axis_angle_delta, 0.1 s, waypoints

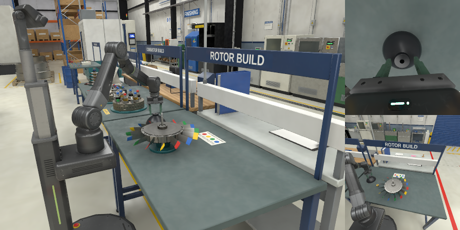R 551 267 77, 0 -1 -100, 97 -25 0, 62. Base. Camera -49 -1368 593, 39 87 -29, 91 -42 -3

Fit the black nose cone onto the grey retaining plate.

position: 0.0 -0.2 -0.3; rotation: 0.53 -0.84 -0.12 0.1
base: 0.0 0.0 0.0
